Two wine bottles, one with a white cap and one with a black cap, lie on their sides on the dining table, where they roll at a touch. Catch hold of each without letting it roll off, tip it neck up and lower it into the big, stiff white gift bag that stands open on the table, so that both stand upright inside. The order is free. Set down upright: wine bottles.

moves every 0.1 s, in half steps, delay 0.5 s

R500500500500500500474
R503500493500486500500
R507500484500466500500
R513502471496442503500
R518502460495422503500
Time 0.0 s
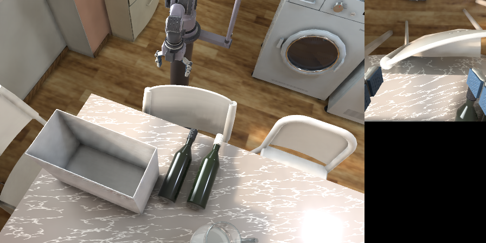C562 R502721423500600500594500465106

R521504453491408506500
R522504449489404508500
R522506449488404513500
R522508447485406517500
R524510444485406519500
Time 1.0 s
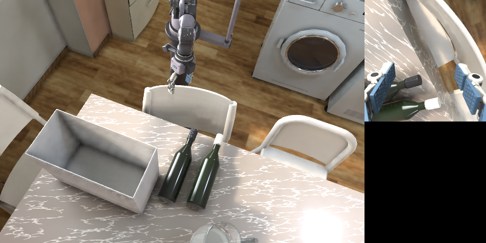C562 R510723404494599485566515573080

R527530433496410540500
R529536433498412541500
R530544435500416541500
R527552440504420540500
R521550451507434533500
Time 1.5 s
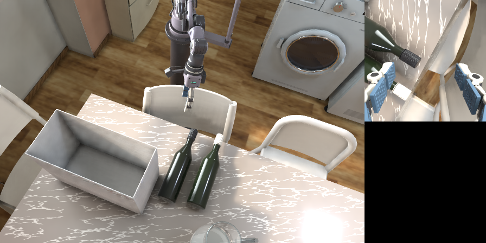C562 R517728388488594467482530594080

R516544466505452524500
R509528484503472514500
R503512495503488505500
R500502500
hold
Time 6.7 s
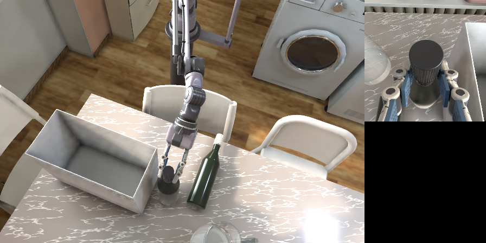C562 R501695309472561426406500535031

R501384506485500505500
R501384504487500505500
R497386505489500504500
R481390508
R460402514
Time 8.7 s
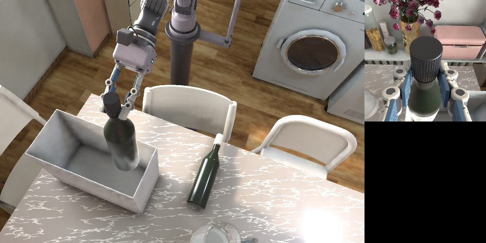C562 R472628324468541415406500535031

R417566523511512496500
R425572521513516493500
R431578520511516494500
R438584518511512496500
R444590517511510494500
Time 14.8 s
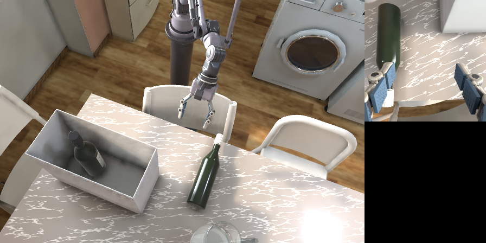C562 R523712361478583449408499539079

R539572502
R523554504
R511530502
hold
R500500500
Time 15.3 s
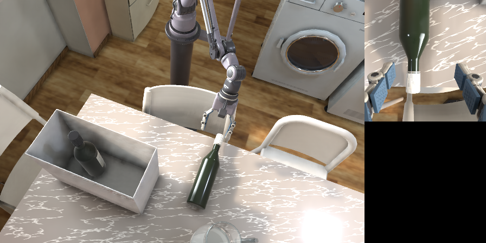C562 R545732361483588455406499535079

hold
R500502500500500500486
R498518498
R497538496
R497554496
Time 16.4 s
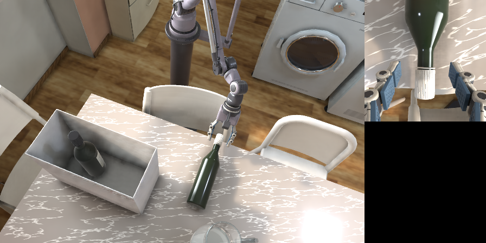C562 R551751361484588456406500535065

R500500500502500500461
hold
hold
hold
R500500500
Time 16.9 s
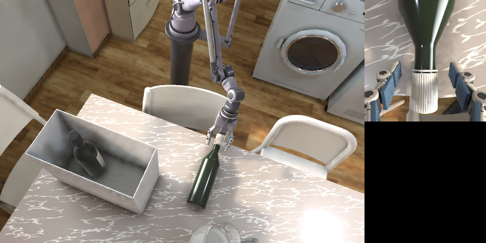C562 R550761360483588456407500535065

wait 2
R500480498496500501500
R499456494494500501500
R495428487493500504500
R492406481489500504500
R491394473487500505500
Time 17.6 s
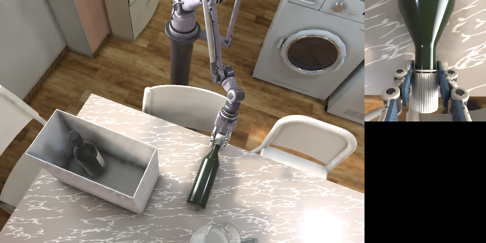C562 R550761360483588456407500535031

R489392467485500505500
R485394456485500505500
R481398447485500505500
R477406437485500505500
R473412428483500505500
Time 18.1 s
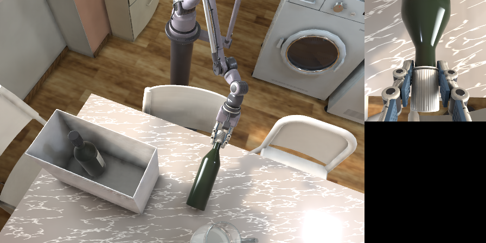C562 R549745357481585451407500535031

R471424416483498505500
R469436408483498505500
R466450403482500504500
R466460399484500503500
R467472407487498505500
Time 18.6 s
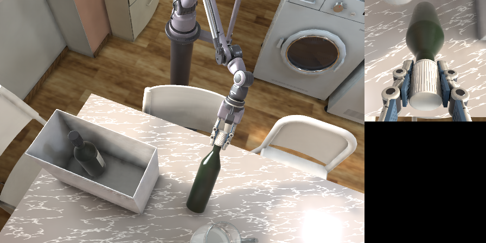C562 R543716341477577441407499536031

R471482418487498505500
R476484433489500504500
R482478449488500502500
R487456468488500502500
R491430484487500505500
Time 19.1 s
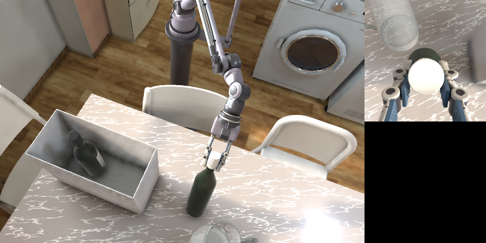C562 R534705318474570433407500536031

R480408500485500507500
R465398509483500507500
R452396516485500505500
R449396518487500505500
R445396519487500505500
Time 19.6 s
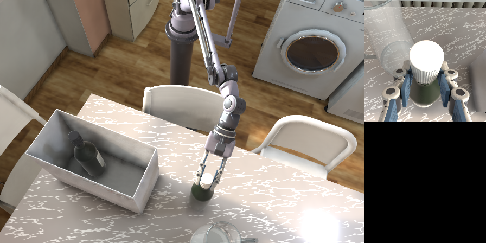C562 R529698305472563427407500536031

R444398517487500507500
R450396516485500505500
R458390515485500505500
R469386510489500504500
R475386507491500504500
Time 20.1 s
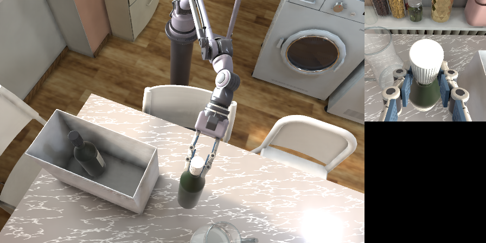C562 R518672308470552420407500536031

R465394511
R445408519
R418440529
R403470534
R397488537
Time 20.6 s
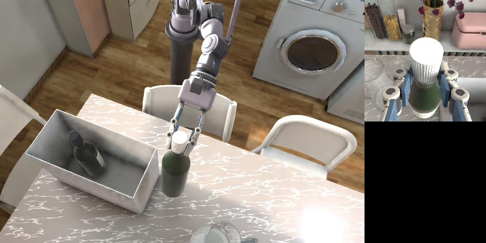C562 R506641311468543416406500535031

R405494535
R424496529
R445494521
R474494511
R491494504
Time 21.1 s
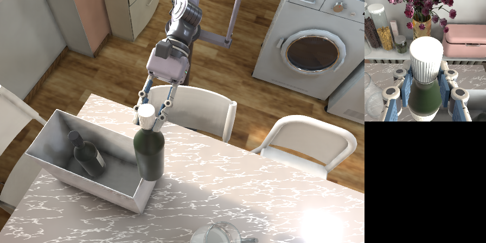C562 R487628318468542415406500535031

hold
hold
R492516502
R482540502
R472564502502500500500
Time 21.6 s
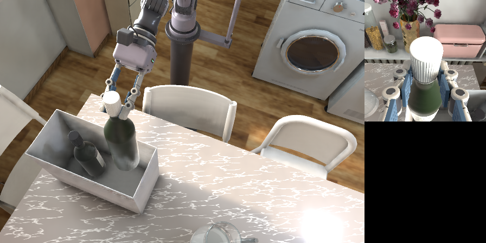C562 R472628324468542415406499535031

R472580502508500498500
R474592501511500496500
R478598502513500495500
R482600504513500495500
R484600503513500495500
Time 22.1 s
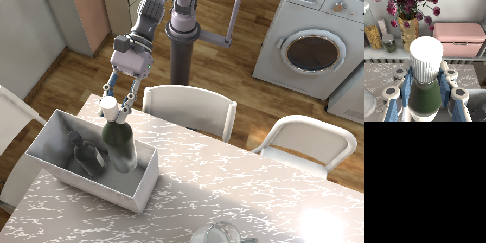C562 R470634323468542415406500535031

R490600502
R492598502504502497500
R493598504500502500500
R495598503498502500500
R496590503496500501500
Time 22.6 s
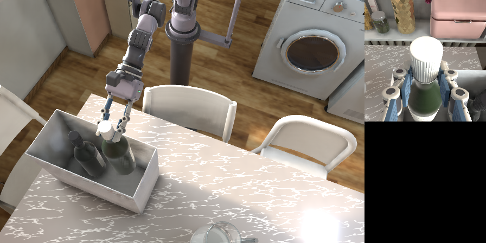C562 R463661323470552420406500535031

R498578502496500501500
R498560502
R500542502
R502524502
R502514502
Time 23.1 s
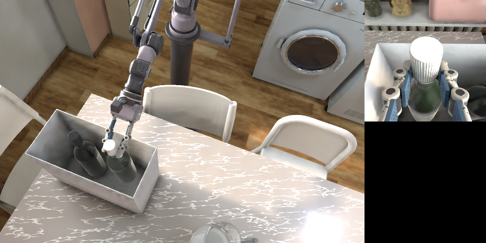C562 R461689323469553421407500536031

R500504502
hold
hold
hold
R500496502498500500500
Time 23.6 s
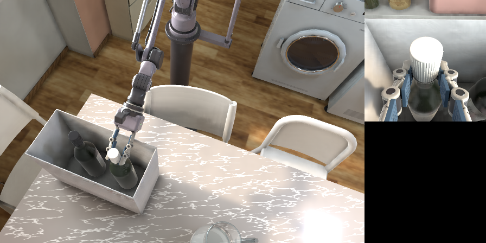C562 R461703323469552420407500536031

hold
hold
hold
hold
R500496502
hold
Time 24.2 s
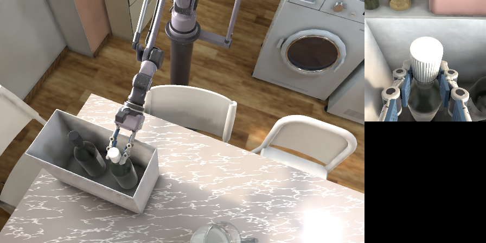C562 R461703324469551420407500536031

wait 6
R500500500500500500540
R500500500500500500540
R500500502500500500540
R500502502500500500528
hold
hold
R500500500
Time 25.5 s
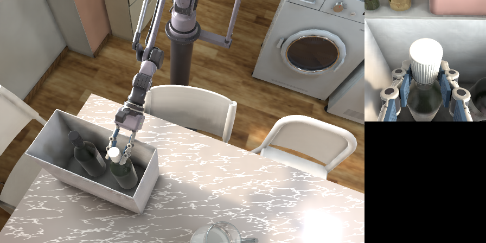C562 R461703324469551420407500536041

R504492511504500499500
R512480528
R520464551
R526446570
R528436578
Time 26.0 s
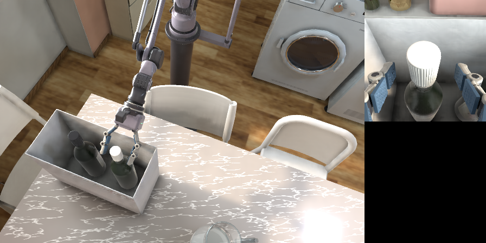C562 R461703324469551420407500536079

R528436578
R525446564
R520460547
R509478527
R502492512
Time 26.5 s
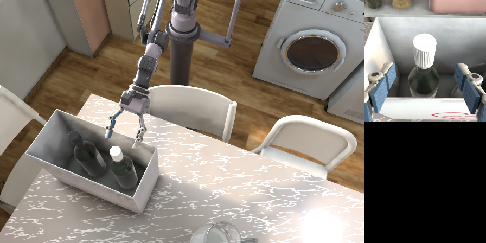C562 R466693336469552420407500536079

hold
hold
hold
hold
hold
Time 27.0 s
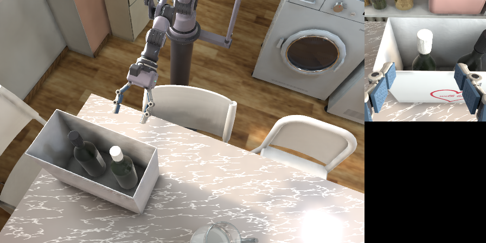C562 R471682349469552421407500536079

hold
hold
hold
hold
hold
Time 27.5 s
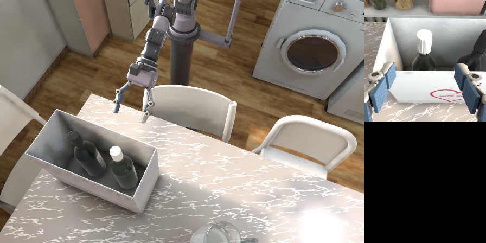C562 R471682349469552420407500536079

hold
hold
hold
hold
hold
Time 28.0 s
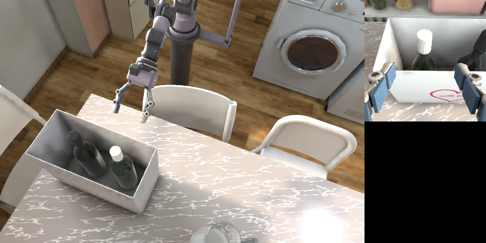C562 R471682349469552420407500536079

done
